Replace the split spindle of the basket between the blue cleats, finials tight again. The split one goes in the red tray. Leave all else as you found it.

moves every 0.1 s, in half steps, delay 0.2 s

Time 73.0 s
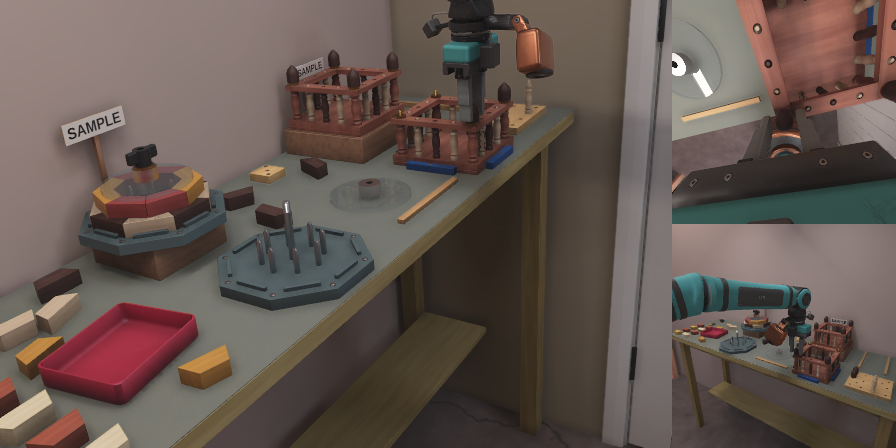C524 R550592553500600500559500581033

R500498500500406500500
R500498500500370500500
R500498500500364500500
R500498498500362500500
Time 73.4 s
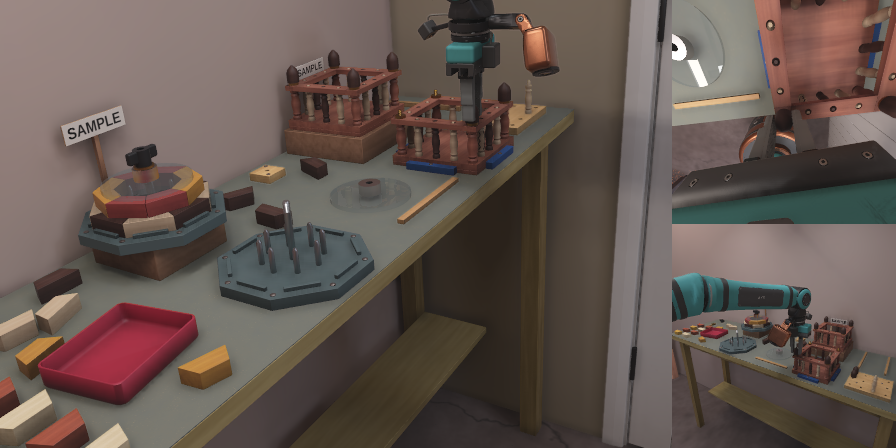C524 R550592553500600500539500592023

R500498498500362500500
R500498498500362500500
R500498498500362500500
R500498498500362500500
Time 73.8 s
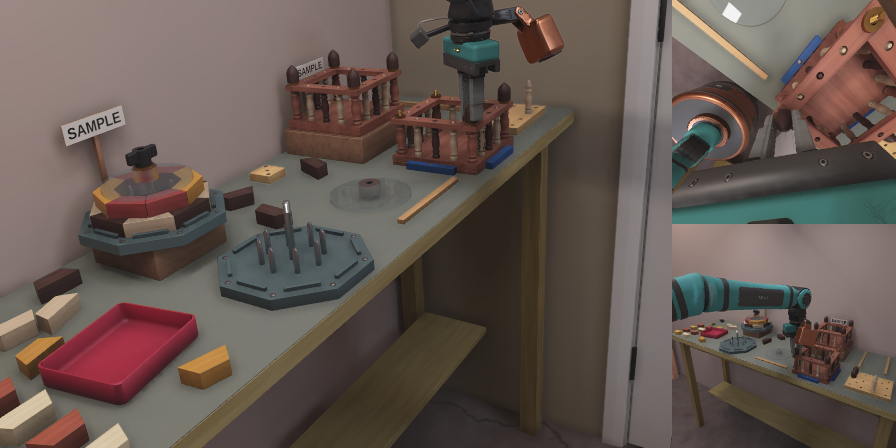C524 R550592553500600500458500591023

R500498498500362502500
R502498498500362502500
R502498498500362502500
R502498498500362502500
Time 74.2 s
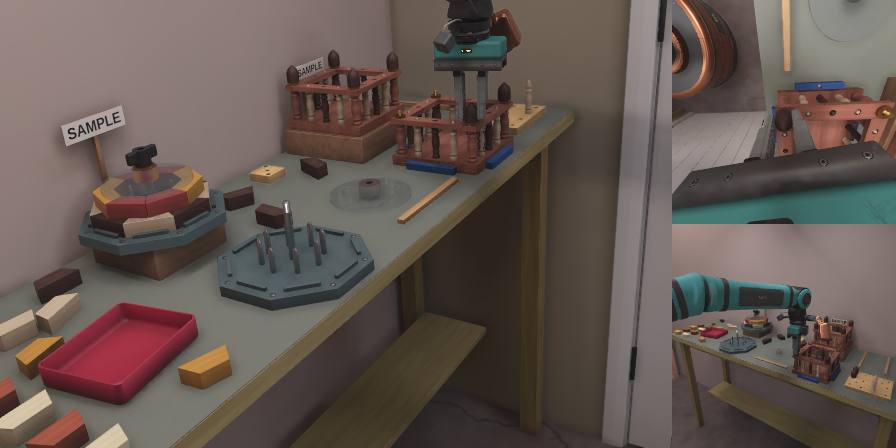C524 R550592553500600500405500530023

R502498498500362502500
R502498498500362502500
R502498498500362502500
R502498498500362502500
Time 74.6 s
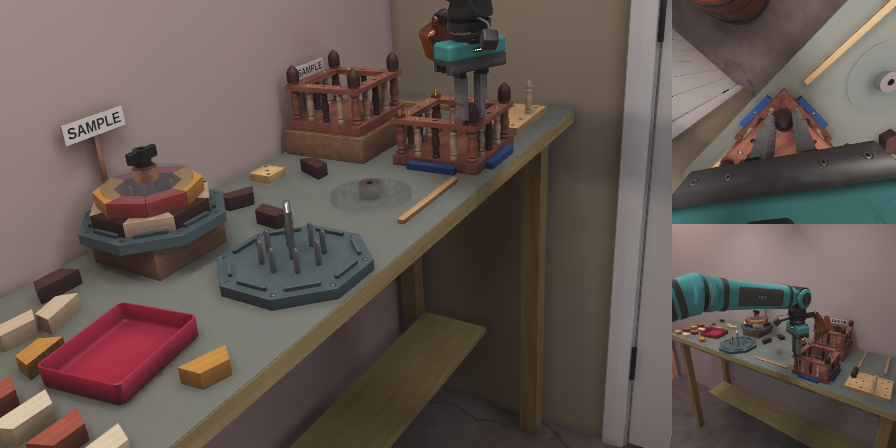C524 R550592553500600500414500449023

R502498498500362500500
R502498498500362500500
R502498498500362500500
R502498498500362500500
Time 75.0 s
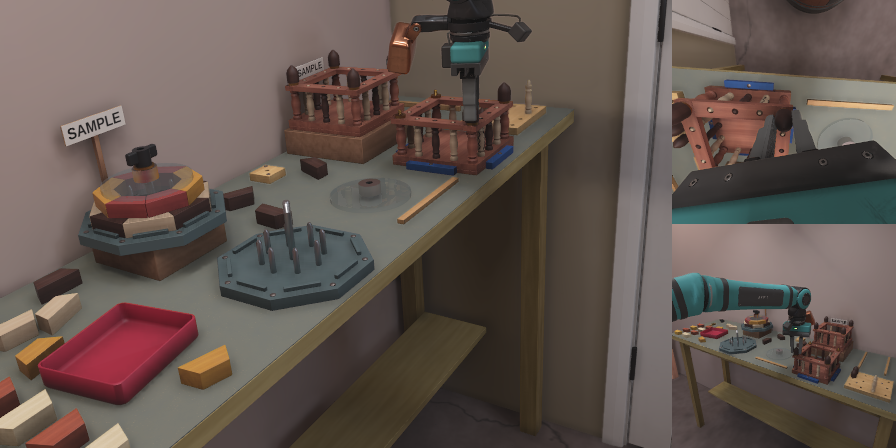C524 R550592553500600500480500402023

R502498498500362500500
R502498498500362500500
R502498500500362500500
R502498500500362500500
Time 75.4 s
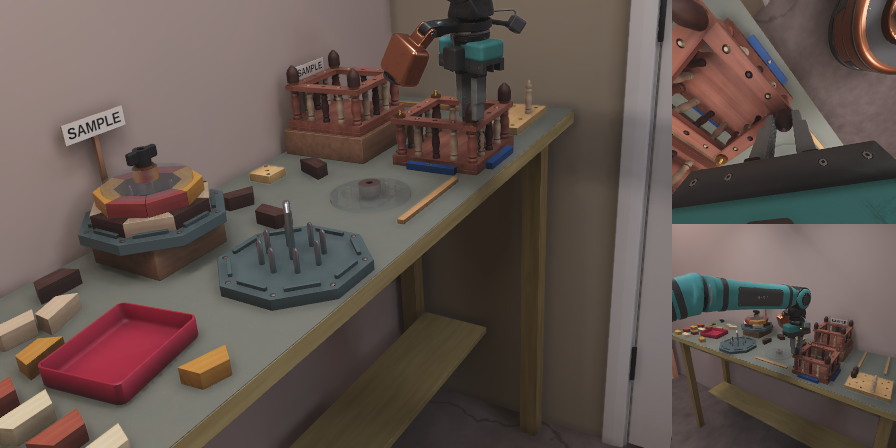C524 R550592553500600500560500420023

R502498500500362500500
R502498500500362500500
R502498500500370500500
R500498500500410500500
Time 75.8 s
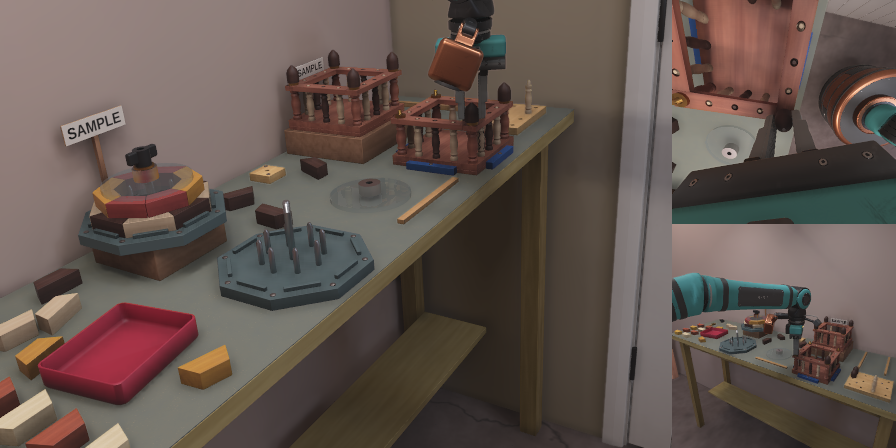C524 R550592553500600500600500491023

R500498500500454500500
hold
hold
hold
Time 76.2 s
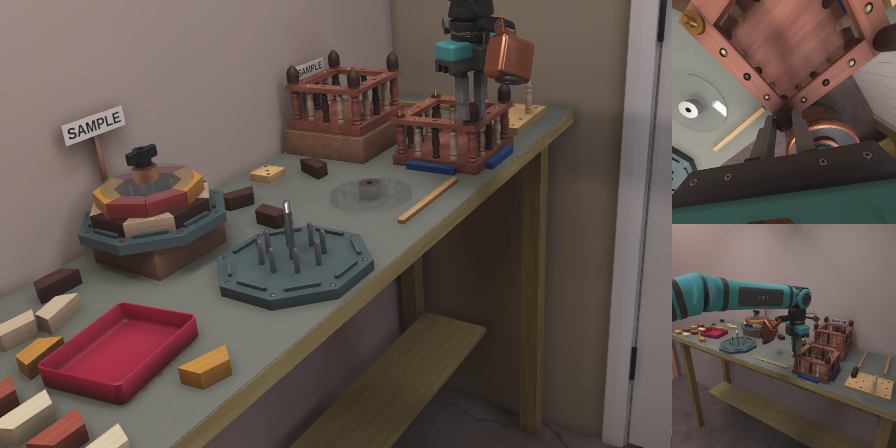C524 R550592553500600500587500549023

R502498500500548500510
R502498500500594500508
R502498498500630500500
R502496498500638500500
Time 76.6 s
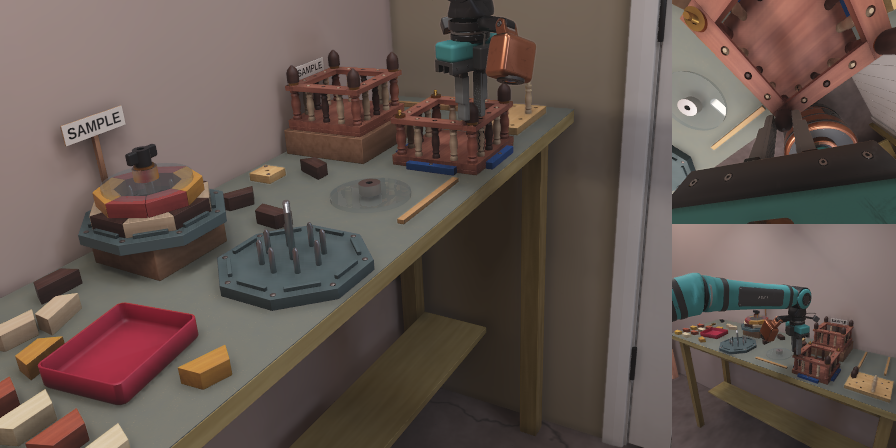C524 R550592553500600500589500546031

R500496498500638500500
R500498498500638500500
R500498498500638500500
R502498498502638500500
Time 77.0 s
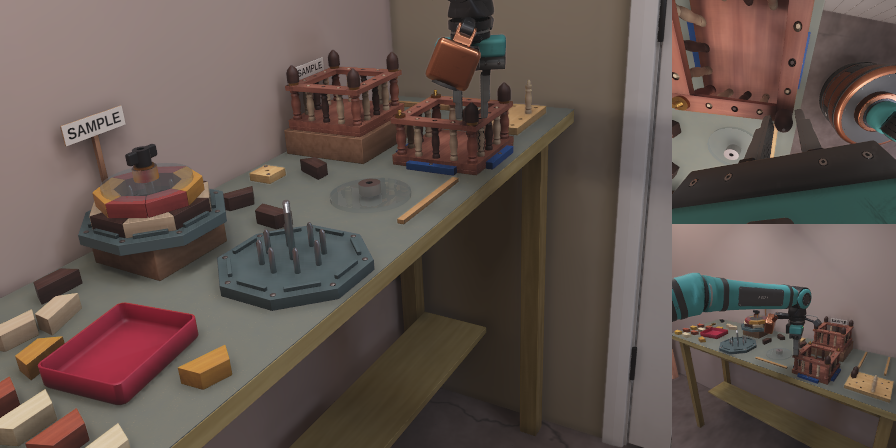C524 R550591553500600500595500467031

R502496498502638500500
R502498498502638500500
R502498498500638502500
R502498498500638502500
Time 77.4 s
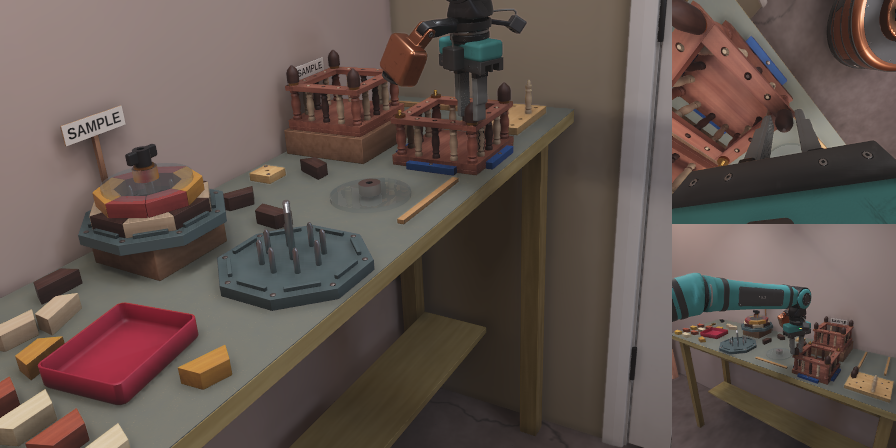C524 R550592553500600500539500408031

R502498498500638500500
R500498498500636500500
R500498498500636500500
R500496498502638500500
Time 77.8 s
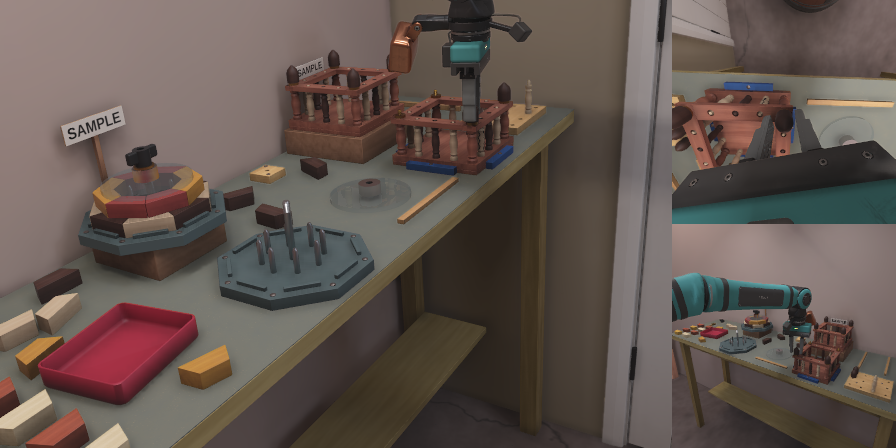C524 R550592553500600499458499409031

R502496498500638498500
R502498500500638498500
R500498500500638500500
R500498500500638500500
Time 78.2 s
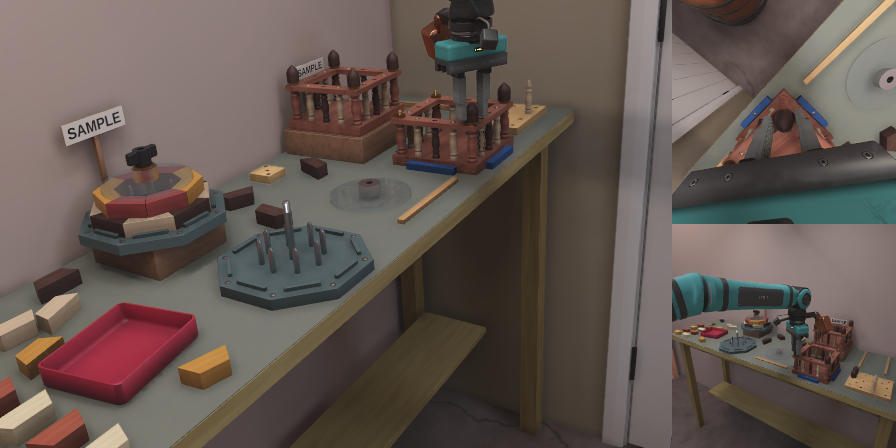C524 R550591553500600500404500471031

R500496498500638500500
R502498498500638500500
R502498498500638500500
R502498498500638500500
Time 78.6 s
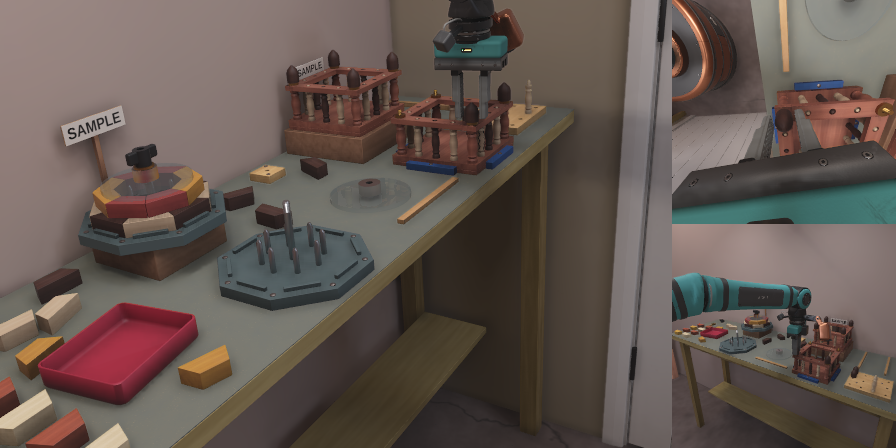C524 R550591553499600500414500551031

R500498498498636500500
R500498498498636500500
R500498498498638500500
R502498498500630500500
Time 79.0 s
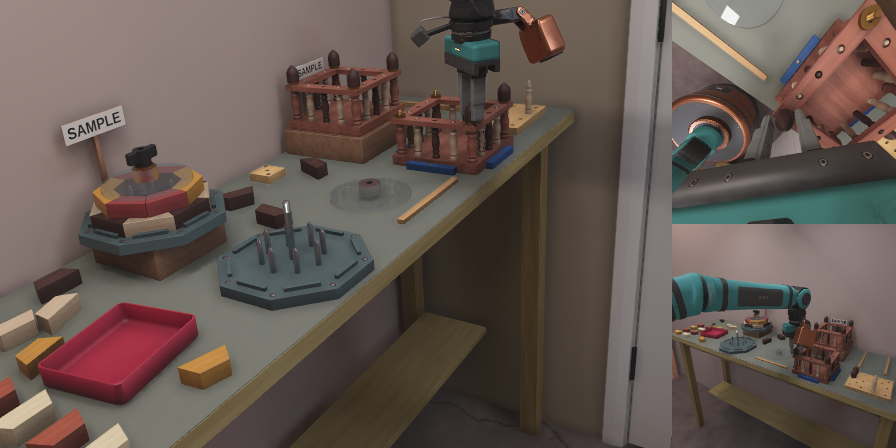C524 R550591553499600501471499596031

R502498498500592500500
hold
R502498500498514500500
hold
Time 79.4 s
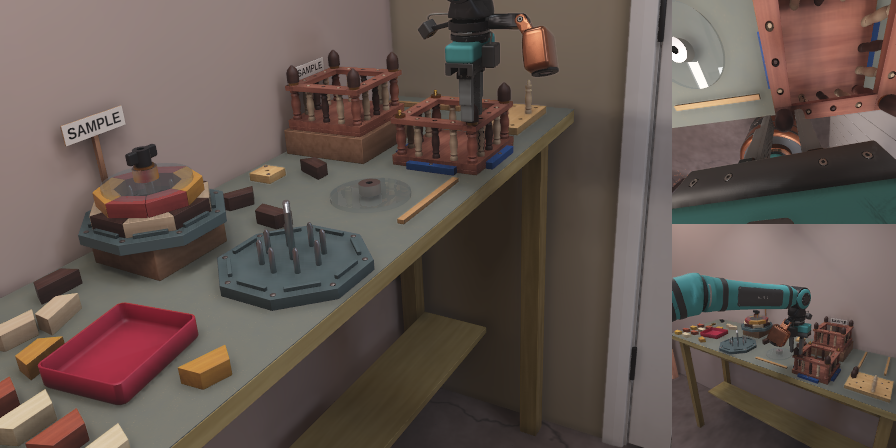C524 R550592553500600501554500584031

hold
R500496498500452500469
R500496498500406500500
R500496498502370500500
